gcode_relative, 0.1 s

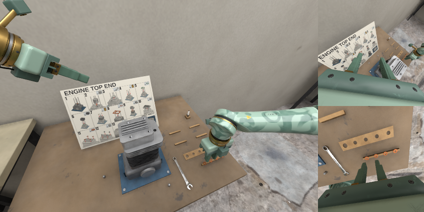R 419 -221 63, -9 -4 -100, 31 -95 1, 25. L 494 234 407, 58 -40 -71, -56 -83 0, 51. Base. Head 0 41. Camera 182 0 566, 75 0 -66, 0 -100 0

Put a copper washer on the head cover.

T1 G91 G1 X-0.6 Y0.9 Z-4.1 A0.6 B-1.4 C0.8 S24.8
T2 G91 G1 X-0.3 Y0.7 Z0.0
